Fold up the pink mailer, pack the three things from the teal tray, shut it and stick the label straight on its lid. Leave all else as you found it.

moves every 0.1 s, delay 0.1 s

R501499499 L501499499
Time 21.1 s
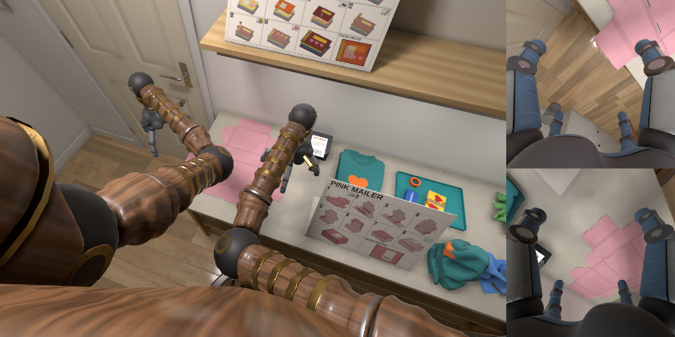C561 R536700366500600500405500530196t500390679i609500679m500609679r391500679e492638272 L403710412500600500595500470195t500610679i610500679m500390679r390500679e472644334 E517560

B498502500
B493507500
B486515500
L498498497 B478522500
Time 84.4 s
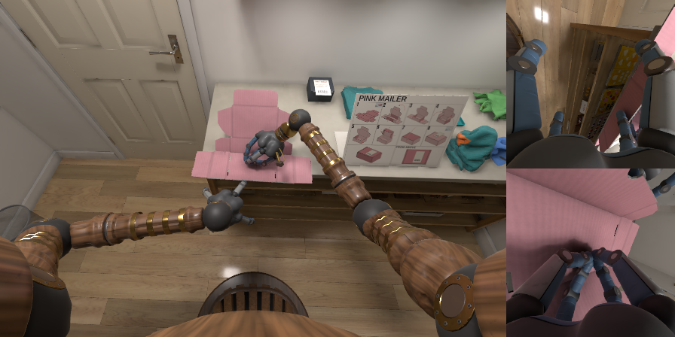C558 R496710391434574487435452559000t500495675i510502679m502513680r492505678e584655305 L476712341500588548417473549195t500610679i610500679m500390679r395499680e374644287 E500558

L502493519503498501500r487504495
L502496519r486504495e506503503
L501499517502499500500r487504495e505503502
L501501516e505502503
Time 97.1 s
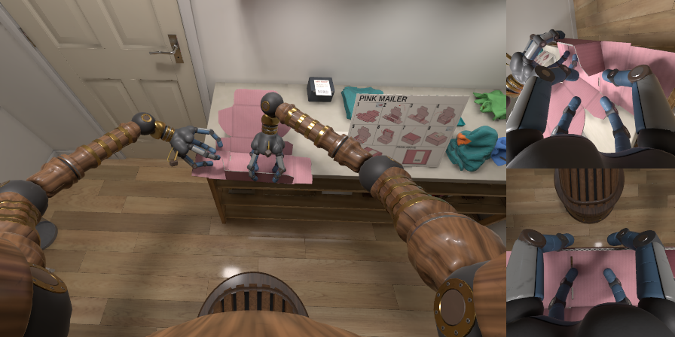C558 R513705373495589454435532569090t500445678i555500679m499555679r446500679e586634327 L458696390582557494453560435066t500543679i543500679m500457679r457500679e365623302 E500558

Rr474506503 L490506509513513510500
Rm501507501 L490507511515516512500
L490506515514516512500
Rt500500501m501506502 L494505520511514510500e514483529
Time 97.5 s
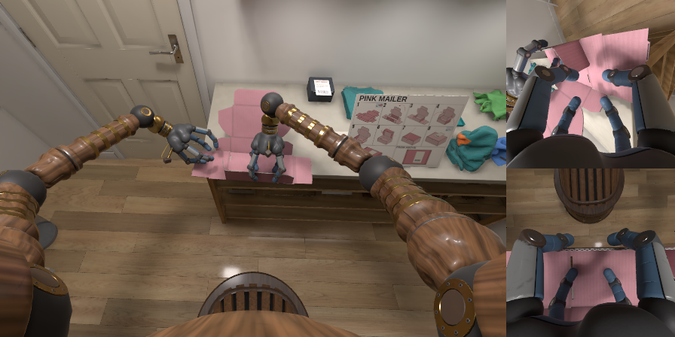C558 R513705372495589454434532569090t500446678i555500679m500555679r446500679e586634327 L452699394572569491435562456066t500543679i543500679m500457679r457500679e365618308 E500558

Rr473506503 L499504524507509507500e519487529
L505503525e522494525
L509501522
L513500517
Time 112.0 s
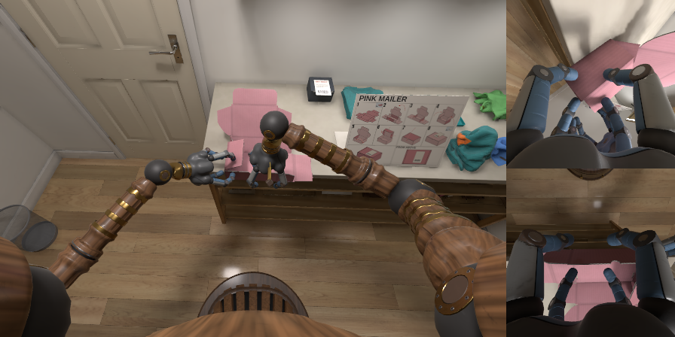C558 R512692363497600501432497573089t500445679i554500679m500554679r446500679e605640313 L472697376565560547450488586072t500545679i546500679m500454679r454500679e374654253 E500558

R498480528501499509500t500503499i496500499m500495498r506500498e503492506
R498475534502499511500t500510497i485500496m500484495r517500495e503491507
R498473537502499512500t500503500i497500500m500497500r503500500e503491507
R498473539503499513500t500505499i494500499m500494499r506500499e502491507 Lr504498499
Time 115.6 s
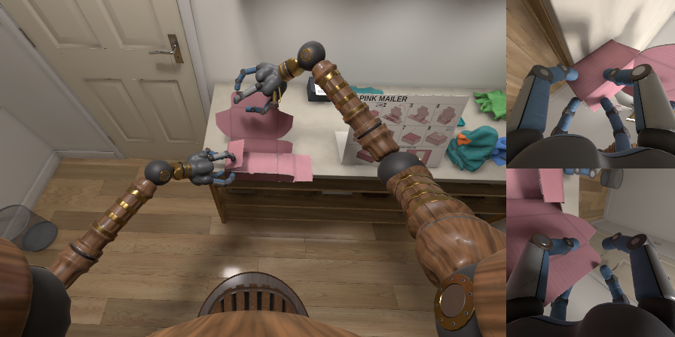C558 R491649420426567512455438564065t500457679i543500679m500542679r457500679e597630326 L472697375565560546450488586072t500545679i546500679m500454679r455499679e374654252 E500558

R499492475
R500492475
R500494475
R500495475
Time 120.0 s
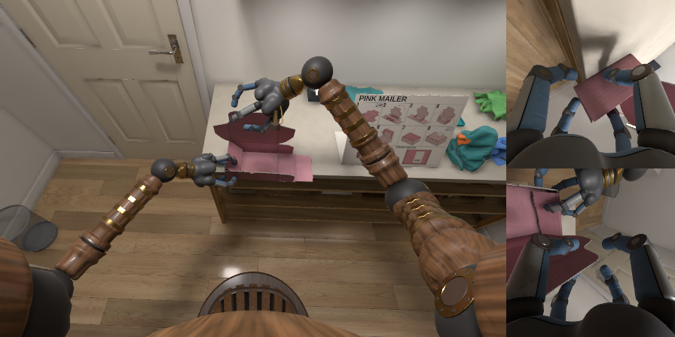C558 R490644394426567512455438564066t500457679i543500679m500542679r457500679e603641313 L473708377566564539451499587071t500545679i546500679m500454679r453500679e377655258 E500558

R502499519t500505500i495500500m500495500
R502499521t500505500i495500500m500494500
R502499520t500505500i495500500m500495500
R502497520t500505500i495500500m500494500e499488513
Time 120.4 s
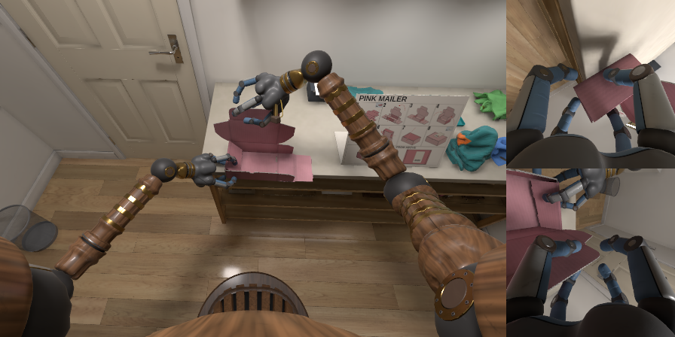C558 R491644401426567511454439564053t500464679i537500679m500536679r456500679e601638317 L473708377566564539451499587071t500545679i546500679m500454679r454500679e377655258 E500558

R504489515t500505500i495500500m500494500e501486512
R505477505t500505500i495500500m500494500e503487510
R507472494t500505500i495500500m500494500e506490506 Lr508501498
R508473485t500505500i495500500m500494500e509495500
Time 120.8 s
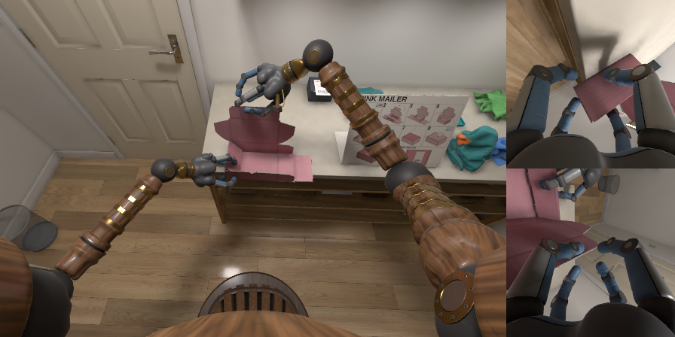C558 R492640407426567511454439564039t500470679i531500679m500529679r456500679e602632322 L473708377566564538451499587071t500545679i546500679m500454679r454500679e377655258 E500558

R510483474t500505500i495500500m500494499e511504490
R510498461t500505500i495500500m500494499e512517477 Lr507501498
R510508454t500505500i494500500m500494500e510525469
R510511453t500505500i494500500m500495500e507526466
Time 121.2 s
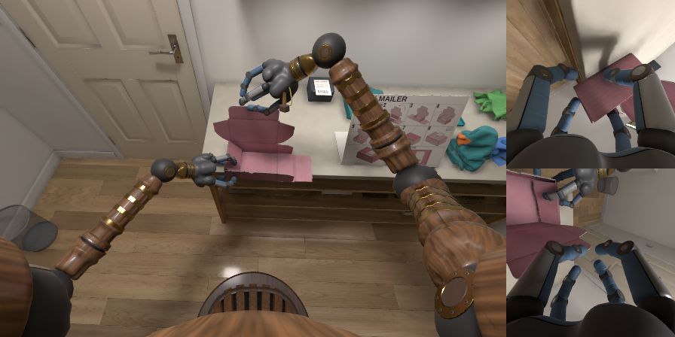C558 R496633397426567512455438564026t500477679i525500679m500522679r456500679e607634317 L473708377566564538451499587071t500545679i546500679m500454679r455500679e377655258 E500558

R507520462t500506500i494500500m500495500e502526467
R502534475t500506500i494500500m500494500e496526469 Lr505500498
R498542488t500506500i494500500m500495500e492523475
R496541497t500506499i494500499m500494499e490518481 Lr504500499
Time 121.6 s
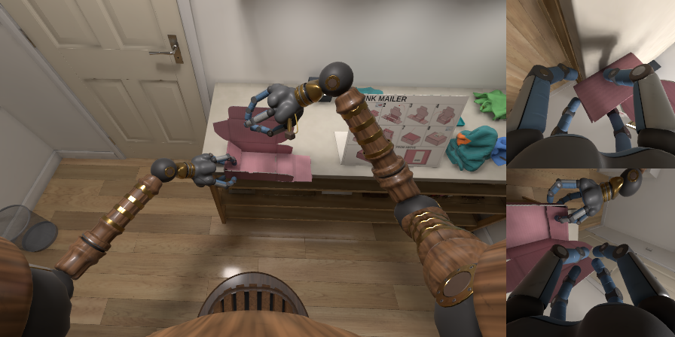C558 R499642381426566513455438564013t500484679i518500680m500516679r456500679e608647302 L473708377566564539451499587071t500545679i546500679m500454679r456501678e377655259 E500558

R497534501t500506499i493500499m500494499e491512487 Lr504500499
R498525501t500505500i494500500m500495500e494508492
R499514499t500505500i494500499m500495500e497504496 Lr504500499
R500505499t500503499m501497499e499501499 Lr503500500
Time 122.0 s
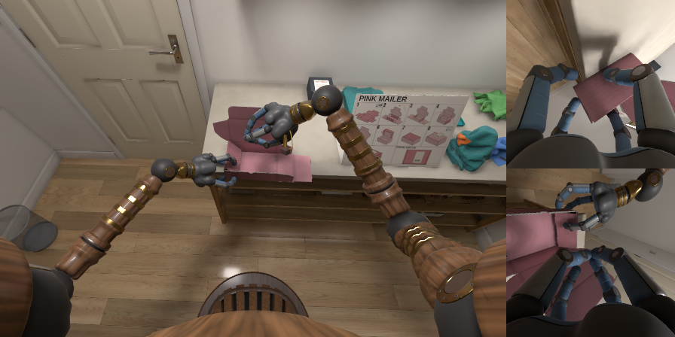C558 R497658381426566511455438564001t500490679i513500680m499510680r456500679e604653295 L473708377566564538451499587072t500545679i546500679m500454679r456500678e377655258 E500558

Rt500505497i491500495m501493496r506500499e500499501
Rt500504499i493500498m501496499r502500500
Rt500503499r504500500
Rr504500501 Lr503500499
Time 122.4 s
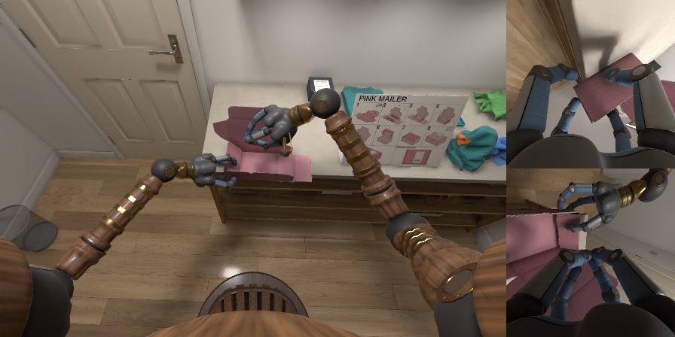C558 R497659381426566512455438564000t500491680i512501681m498509680r459500678e604654294 L473708377566564538451499587072t500545679i546500679m500454679r455500679e377655258 E500558

hold
R500498499r505500500
Rr506500500
Ri494500497m502497498r506500500
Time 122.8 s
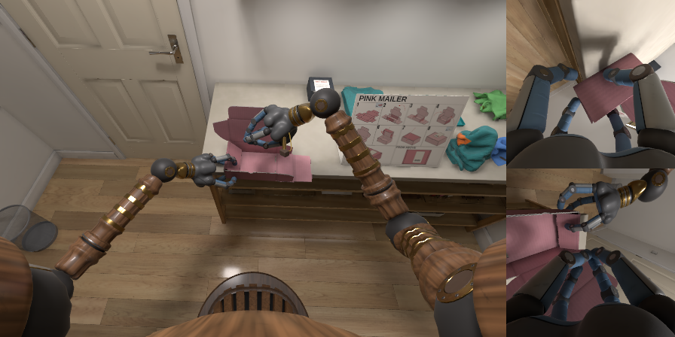C558 R497659381426567512455438564000t500491680i512501682m498509681r463500679e604654294 L473708377566564538451499587072t500545679i546500679m500454679r455500679e377655258 E500558

Rr505500500
Rr506500499 Lr503501500
R500502499500501500500r506500499
R500511502499503501500r505500500
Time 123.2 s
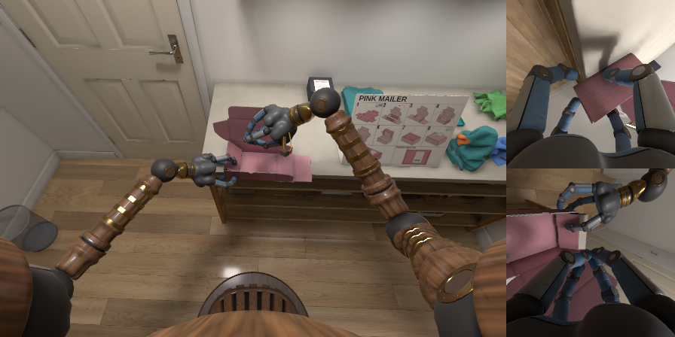C558 R497659381426567512455438564000t500491680i512501682m498509681r470500679e604654294 L473708377566564538451499587072t500545679i546500679m500454679r454500679e377655258 E500558

R501521505498504502500i495500497r504500500
R501529508497506502500t500502498r504500500
R500534509496507502500r505500500e490510489
R500536509496507502500r505500500e491509490 Lr503501499
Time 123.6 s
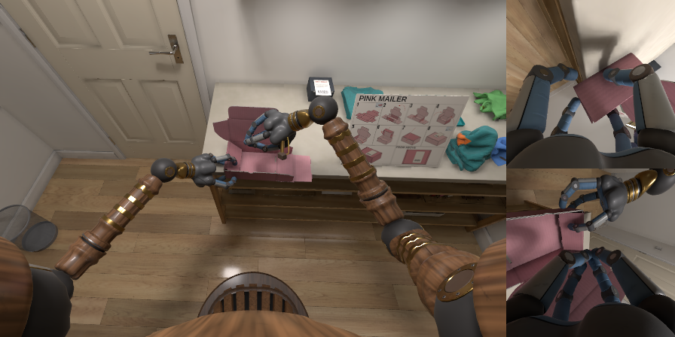C558 R497667384425565514460440569000t500491680i512501681m498509680r476500679e600657290 L473708377566564538451499587072t500545679i546500679m500454679r454500679e377655258 E500558

R501535509496507502500r505500500
R500534509496507502500r505500500
R497532509496506502500r505500500
R491526508498505501500r505500500
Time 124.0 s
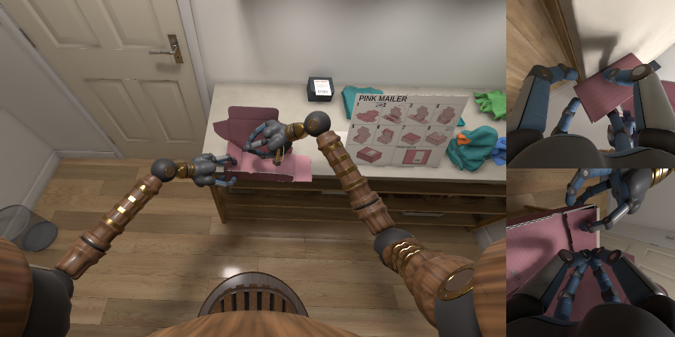C558 R497683388425564517470443577000t500490680i512501681m498509680r481500679e595661285 L473708377566565538451499587072t500545679i546500679m500454679r454500679e377655258 E500558

R485519506499503501500r506500500 Lr504502499
R481513504m501497498r507500499
R480509504t500500499r508500499
R482508503r509500498
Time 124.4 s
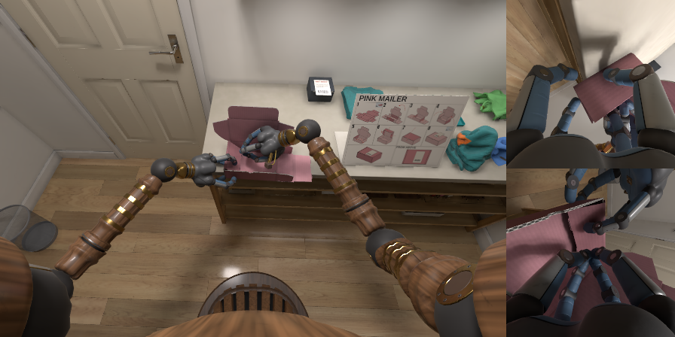C558 R491693392424563518474445579000t500490680i513501681m499509680r485500681e591662286 L473708377566565538450499587072t500545679i546500679m500454679r454500679e377655258 E500558

R486506502t500502499i495500497m500496498r506500497e497497509 Lr504501498
R493503501t500504497i492501495m500493496r508501495
hold
Lt500500499
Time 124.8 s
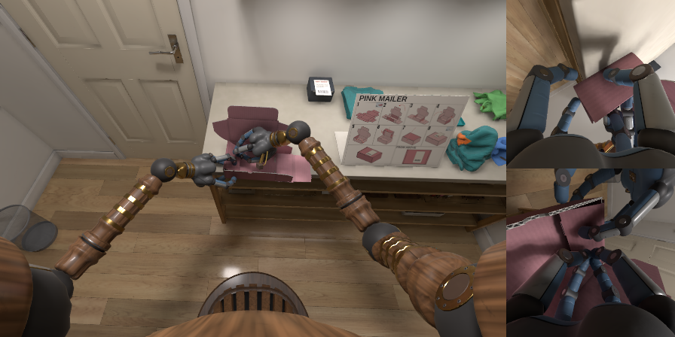C558 R485696393424563519474445579000t500490679i512500681m499509680r487499681e590661290 L473708377566564539450499587072t500546679i546500679m500454679r455501678e377655258 E500558

hold
Ri493500496m501494497r507501496 L500499499r503500500
L500496498
L500493498
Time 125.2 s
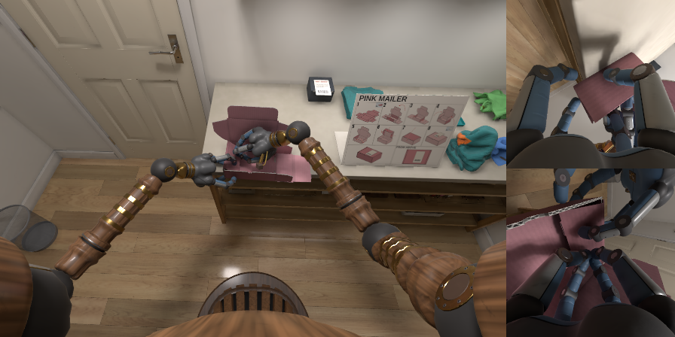C558 R485696393424563519474445579000t500490679i512500680m499509680r487499680e589662290 L473708377566565539450499587072t500546678i546500679m500454679r455501678e377655258 E500558

Rr507500496 L499493498
L498492498
L493487497
Ri493500496 L488481497t500501500i497500500m500503500r501500500
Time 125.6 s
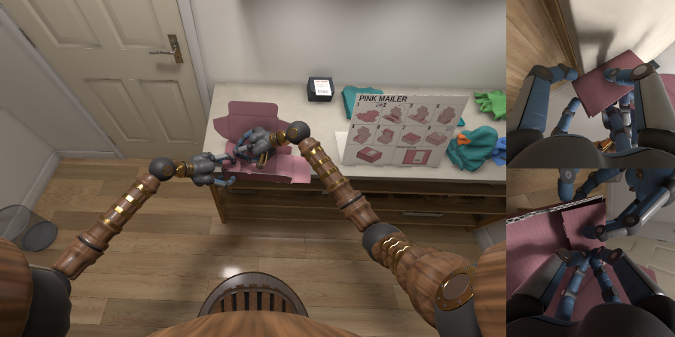C558 R485696393424563519474445579000t500489679i512500680m499508680r487499680e589662289 L472705376566565539450499587072t500546678i546500679m500454679r455500679e376654258 E500558

Rr506500496 L486477497t500496499i493500498m500507498r506500498
Rm500495496 L487476499498501498500t500490497i485500495m500514495r513500496
L489482507490503493500t500496501i496500501m500503501r503500501
Rm500495497 L492490515482504488500t500494502i499500502m500495502r500500502
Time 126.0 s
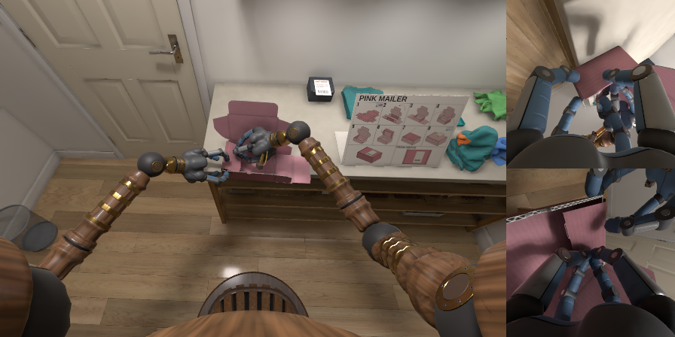C558 R485695393424563519474445579000t500490678i513500680m499508679r486499680e589662290 L466696376567564538450500587061t500541677i538500677m500461677r462500677e370650257 E500558

Ri494500497r506500497 L494494519478505485500t500499501i500500502r500500502
Rm500495497 L494494520477506485500t500496500
Rt500500501i499500499m500499500r502500500 L495494521477506487500t500495498i491500497m500511497r508500497
Rt500502500i497499499r504500500 L499496521480506490500t500488495i482500492m500522492r517500492
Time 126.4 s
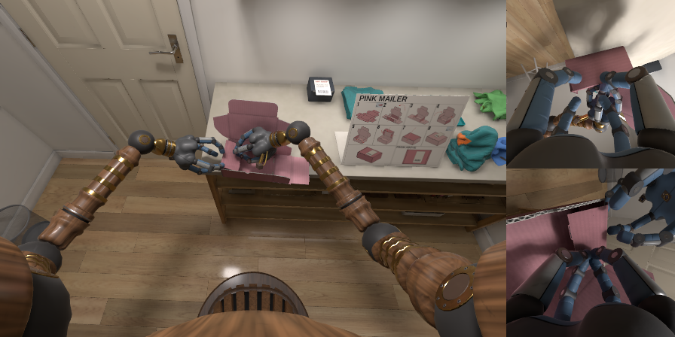C558 R485696393424563519474445579000t500490678i512500680m499509679r487499679e590662289 L463693383581557513461537584061t500537679i536500679m500456679r464500679e370645276 E500558

Rt500503500m500499500r505500499 L505501516489503495500t500500501i501500501m500503501r500500501
Rt500502499i498500498m500500499 L508504511497501499500m500498503
Rt500503497i495500496m500495496r507500496 L506503504500500500500t500500501i501500501m500499501r499500501
L502501500t500501500i504500501m500499501r496500501
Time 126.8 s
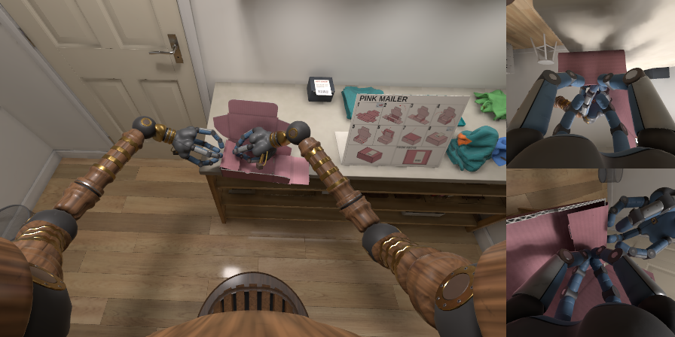C558 R485696393424563519474445579001t500490680i514500681m499510680r487499681e589662289 L464693389586550497470556577048t500533678i531500678m500466678r469500677e375641292 E500558

hold
Lt500503501
L502500500
Rr506500496 L504501501500502500500
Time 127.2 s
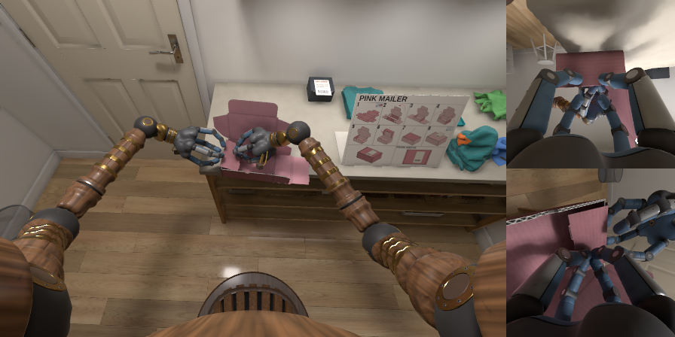C558 R485695393424563519474445579000t500490678i513500679m500509678r487499680e590662289 L464693390586550497470556577049t500534678i534500678m500466679r466500678e376642292 E500558

R500501499500501500500 L506501503500503500500
R499506499500503500500 L507502504500504500500
R499511499500504500500r505500497 L506501503500504500500
R498513499500504500500i495499497 L503500501
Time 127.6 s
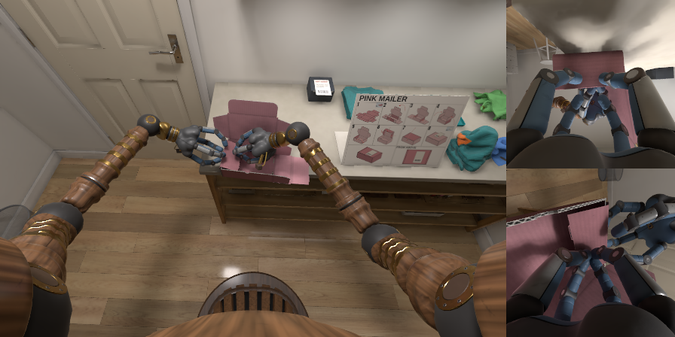C558 R484697393425563520476445580000t500490678i513500679m500509678r487499679e589662288 L466694391586550493474556578050t500535679i535500678m500465679r465500678e378640297 E500558

R498513498500504500500
R497513497t500502499m500496498
R497513498
R496513498t500506496i489499494m501489494r512500493 L501500499
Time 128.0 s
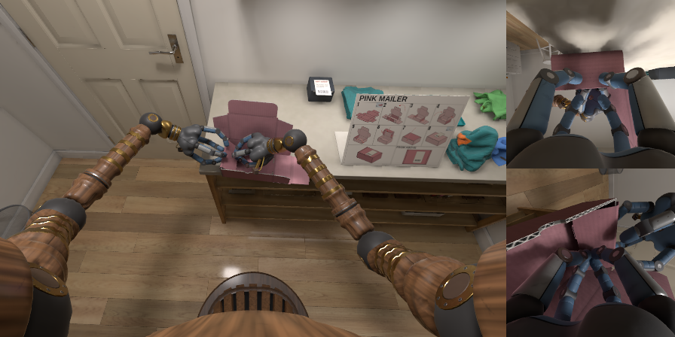C558 R483702393426563524480445581000t500490678i513500679m499509678r487499679e586665284 L467694392586550492475556579050t500535679i535500678m500465679r465500678e379640298 E500558

R496511498t500515491i477499486m501477486r524500485
R494508498t500521486i467500477m501468477r533500476
R493505498r533501477
R493502498t500521487 L502499499
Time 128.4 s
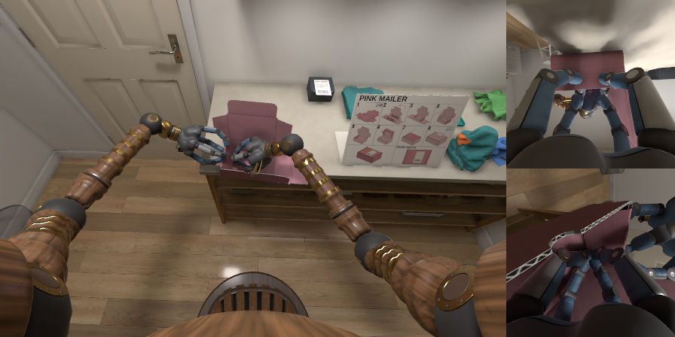C558 R481707392426563524480445581000t500491677i511500678m499507678r488499679e584665284 L467695392586550492475556579050t500535679i535500678m500465679r465500678e379640298 E500558

R493500498i468500478
R493499499t500517489i473499482m500473481r528500481 L503500499i500501501
R492499498t500511493i481500489m500482488r520500488 L504500498i499501501
R491498498t500505497i491500495m500491495r511500494 L506500498
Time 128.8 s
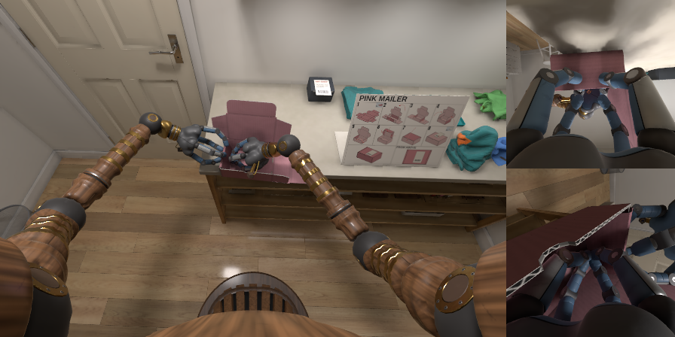C558 R479708393426563524480445581000t500492678i510500678m499507678r488499679e583665285 L467695392586550492474556579050t500535679i535500678m500465679r465500678e379640299 E500558

R490498498t500501499i497501499m499497499r505499498e501496508 L507501498
R490498498i498501499m499497498r505499497 L508501497
R491497498t500502498 L509501497
R492497498t500502498i498502498
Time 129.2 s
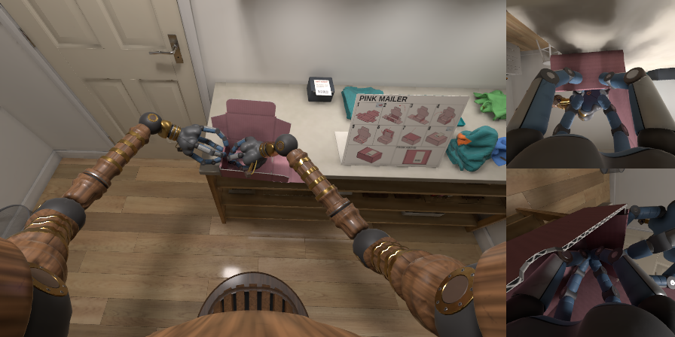C558 R477708393426563524480445581000t500489679i510499678m498509679r486498680e583664286 L467695392586551492474556579050t500535678i535500679m500465679r465500678e378640298 E500558

R494497498t500502498 L508501498i499499500
R494497498i499503500r506500497
Rt500502499i500504500
Ri501504500m500497498
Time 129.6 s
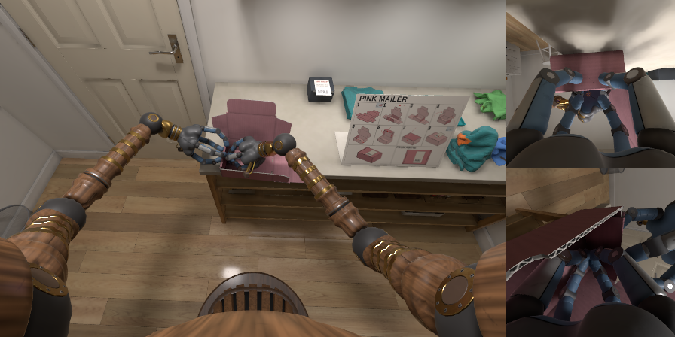C558 R476707393426563524479445581001t500488678i509499677m497509678r486497680e583664287 L467695392586551492474556579049t500534678i535500679m500465679r465500678e379640298 E500558

Rt500502499 Lt500501501
Rt500501498i501505500 Li500499501
Ri502505501r505500497
Lt500503501i502499501m500498500r498500500
R500498497 L504499497t500505501i504499501m500497500r497500500
R505498497 L500497498t500506501
R509498497i501505500 L495496499t500505501i504499501e498496504
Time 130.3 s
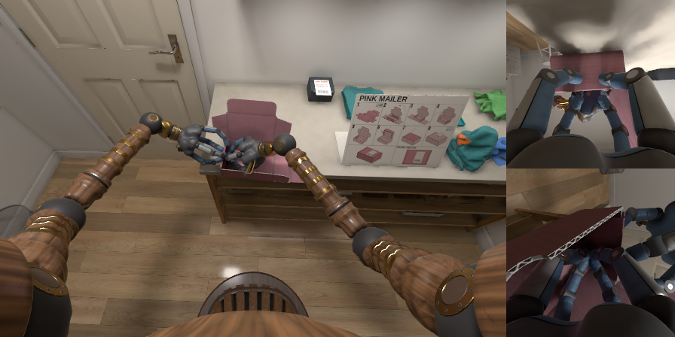C558 R476707392426563524480445581002t500487677i510499677m497509678r486497679e583664287 L467695392586551492474556579052t500536679i535500679m500464679r464500678e379640298 E500558

R512498497 L491495500t500500501i499500500m500501500
R510499498 L491493500501500506500t500492500i492501500m500507501r506500501
L496492500501500515500t500486499i487501499m500511500r511500500
L499491500501499520500t500485499i487500499m500513500r512500500
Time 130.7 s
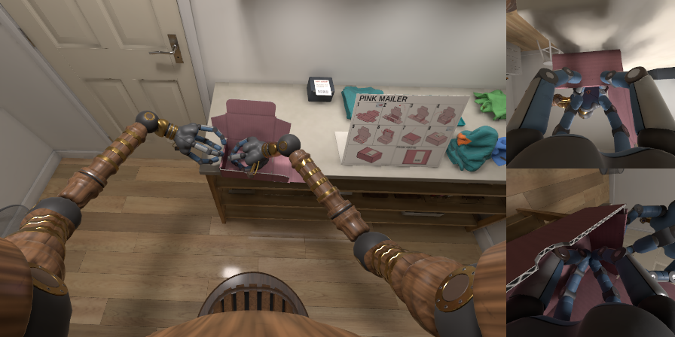C558 R479707392426563524480445581002t500487677i513503678m497509678r486497679e584665284 L464693392584553492473555579053t500537680i536500679m500464679r463500679e376638298 E500558

L500491500502499521500t500487499i487500499m500513499r513500499e484470517
L500490500502499521500t500488500i488500500m500513500r512500500e487467520
L500491499501499521500t500495500i495500500m500506500r511500500e492467523
L503493499501499517500t500496500i494500500m500506500r505500500
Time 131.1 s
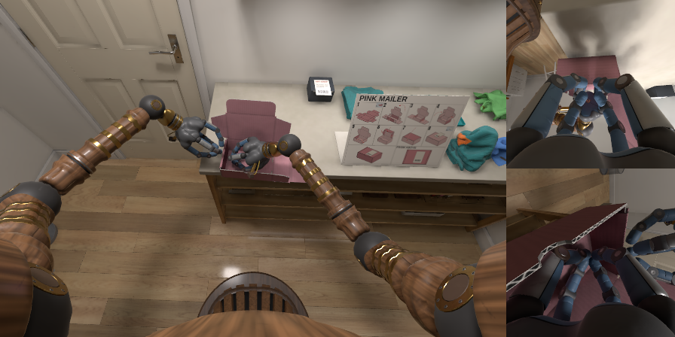C558 R479707392426563524480445581002t500487677i513503678m497509678r486497679e584665284 L462690393564577495456542580019t500519679i520500679m500480679r478500679e369625304 E500558

L505496499501499511500t500498500i497500499m500503499r502500499
Ri498502499 L507498498501500506500t500495497i493500496m500508496r505500496
L507500498t500499500i499500500m500501500r502500500
L506500498
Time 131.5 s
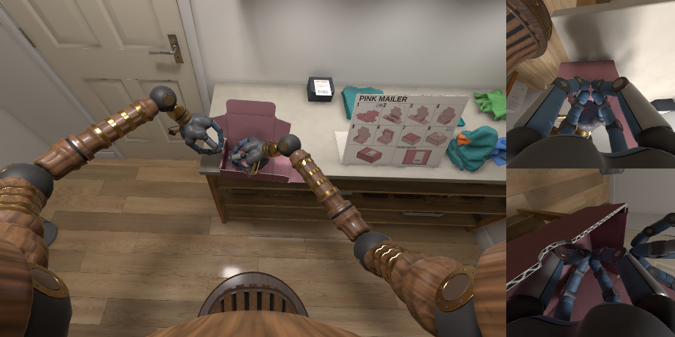C558 R479707392426563524480445581002t500487677i513503678m497509678r486497679e584665284 L463689393549587497448532580008t500514678i514500678m500486678r485500678e368618310 E500558

hold
L501499499
hold
Ri497501499
hold
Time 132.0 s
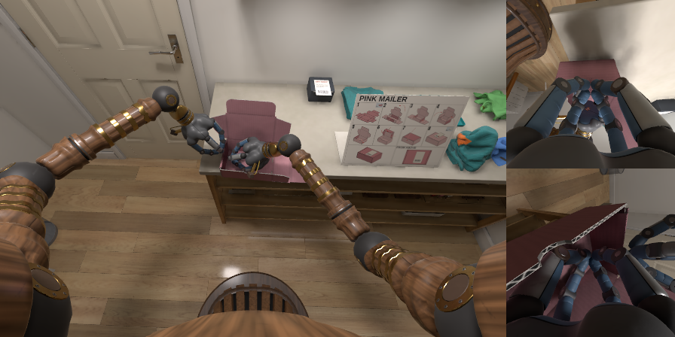C558 R479707392426563524480445581002t500487677i513504678m497509678r486497679e584665284 L464690393549587497448532580009t500514679i515500679m500485679r486500679e368618311 E500558

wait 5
L503502498
L505505497
L506505496
L506503497
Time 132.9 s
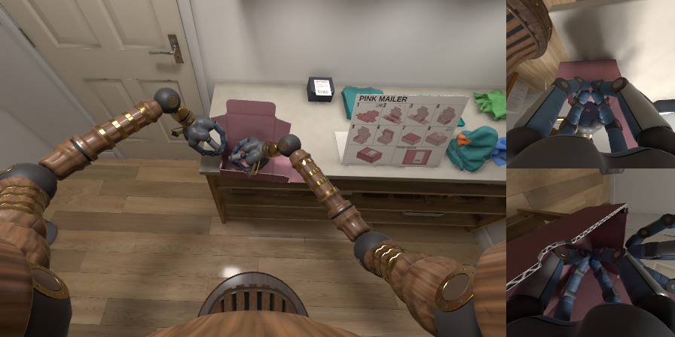C558 R479707392426563524480445581002t500487677i513504678m497509678r486497679e584665284 L466691392549587497448532580009t500514679i515500679m500485679r486500679e369619311 E500558

L506502498
L506503499
L504505499
L502506498
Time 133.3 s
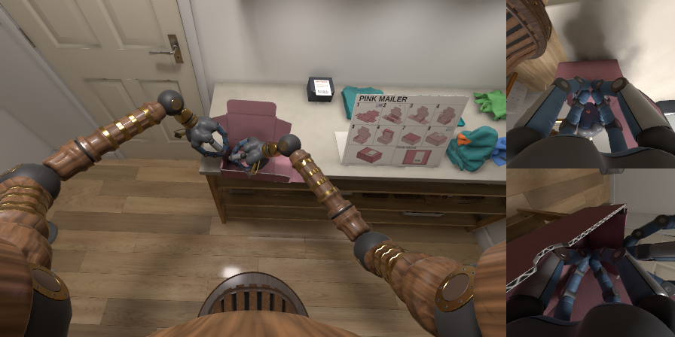C558 R479707392426563524480445581002t500487677i513504678m497509678r486497679e584665284 L468693392549587497448532580009t500514679i515500679m500485679r486500679e370620311 E500558

L501507498m501501499
L501509499
L501512499e504502503
L501514499
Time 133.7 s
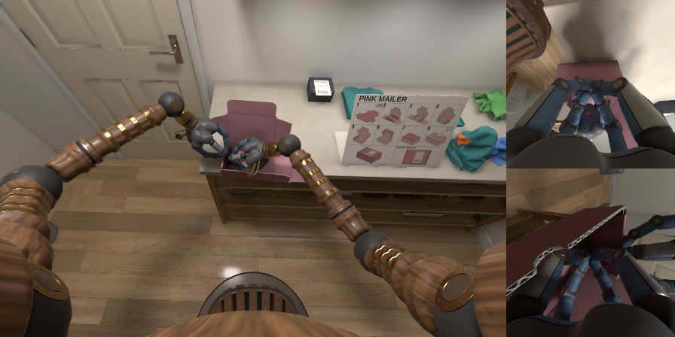C558 R479707392426563524480445581002t500487677i513504678m497509678r486497679e584665285 L468694392549587497449532580010t500514679i515500679m498485679r485499679e371621312 E500558

Lm504502500
L500512498r502502500
Lm506503500
Lr503504500
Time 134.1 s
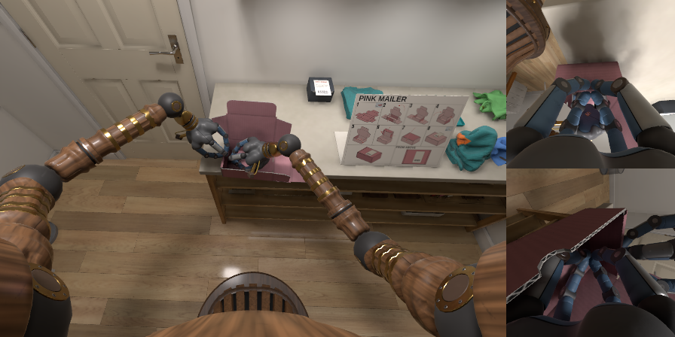C558 R479707392426563524480445581002t500487677i513504678m497509678r486497679e584665285 L468695393550587497449532580011t500514679i515500679m496484679r484498679e371621312 E500558

Lm507504500
Lm508504499
Lm509504499r503505500
Lt500500499m509505498r503505499
Lm510505498r503505499
L501512498
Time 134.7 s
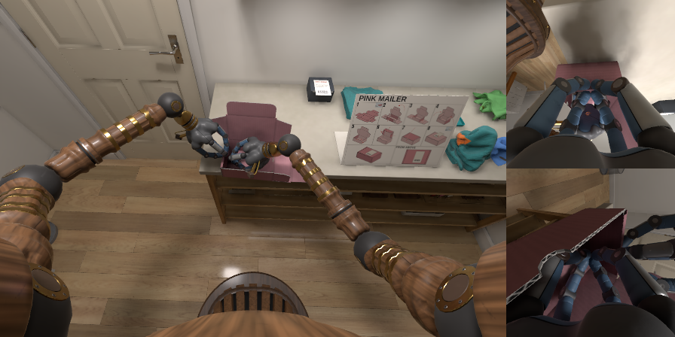C558 R479707392426563524480445581002t500487677i513504678m497509678r486497679e584665285 L468695393550587497449532580010t500515679i515501679m497485679r485498679e371621312 E500558

Lt500499500i499499499m510505498r503506499
Lm511505498
Li498499499r503506499
Lm511505498
Li498498499m512505498
Li497498499r503507499
Lm512506498
Lm513506498
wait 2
Li496497498m514506497
Lt500498500r504507499
Lm515506497
Lt500498499
Lr504508499
Li495497498m515506497
Lm516506497
Li495497497m516507496r503508498
Lm513507497r504507498
L500514498t500497498i494499497m504506497r506502497
L499515498t500494497i490499495m502509495r509501496
